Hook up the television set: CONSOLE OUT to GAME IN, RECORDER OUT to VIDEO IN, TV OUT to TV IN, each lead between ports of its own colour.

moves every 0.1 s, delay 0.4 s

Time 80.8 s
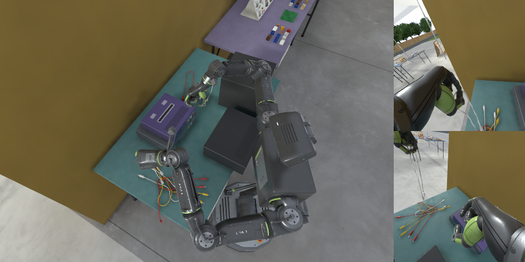C559 R498747425500591458400500500011t517528606i518566607m506544574r490540566l478539559e585736475 L444735351476591533597523508000t517462607i519449608m507454562r490457555l478458551e506733272

hold
hold
hold
hold
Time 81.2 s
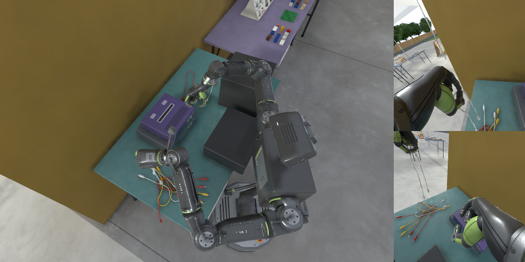C559 R498747425500591458400500500011t517528606i518566607m506544574r490540566l478539559e585735475 L444735351476591533597523508000t517462607i519449608m507454563r490457555l478458551e506733272

B497499497
B490496490
B480493481
B469490471
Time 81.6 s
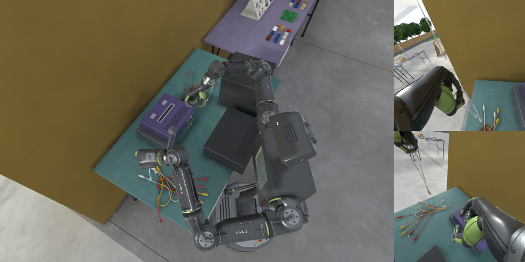C559 R498747425500591458400500500011t517528606i518566607m506544574r490540566l478539559e585735475 L444735351476591533597523508000t517462607i519449608m507454563r490457555l478458551e506733272

B460487462
B451484455
B445483449
B441482444
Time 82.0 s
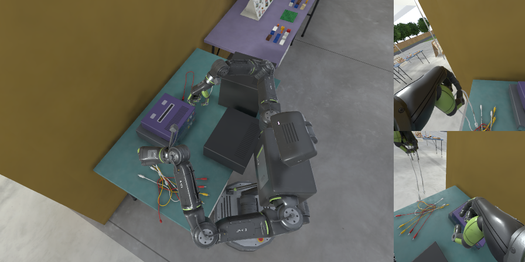C559 R507747431499591458400501504011t517528606i518566607m506544574r490540566l478539559e602735478 L450736359477591534597523504000t517462607i519449608m507454563r490457555l478458551e511733280

B439482442
B436481440
L500499497 B438481441
B441482444
